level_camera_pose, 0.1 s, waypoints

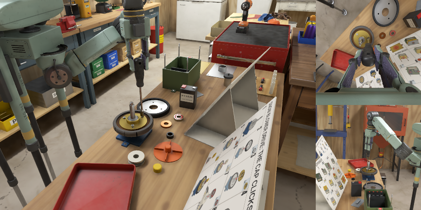R -71 287 730, 2 100 -6, 92 0 38, 31. Base. Camera 570, -1 53 85, 100 2 0
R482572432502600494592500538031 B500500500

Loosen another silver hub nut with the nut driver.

R482573432502600495592500538022
